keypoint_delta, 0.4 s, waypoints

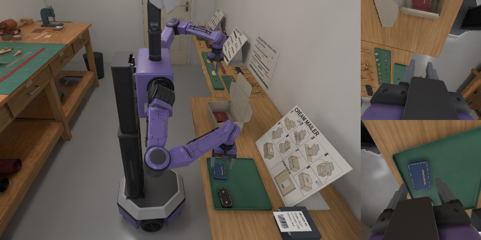R 232 780 705, 0 100 0, 100 0 -6, 76. L 252 594 1369, 0 100 0, -99 0 -11, 31. Base. Camera 841, 3 60 80, 100 -5 0

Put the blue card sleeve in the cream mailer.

R500543504501500500500500499 L500500500 B500500500
